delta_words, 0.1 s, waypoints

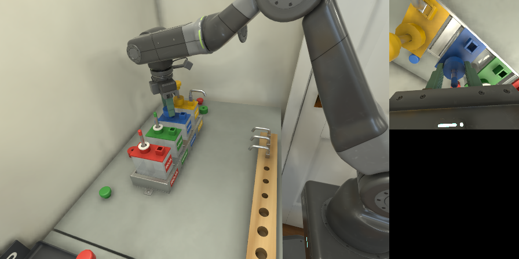R -116 369 606, 1 100 0, 43 0 -90, 40. Base. Camera 516, -4 61 79, 100 7 0

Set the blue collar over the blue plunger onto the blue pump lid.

R down 6 cw 13 close 15 B500500500
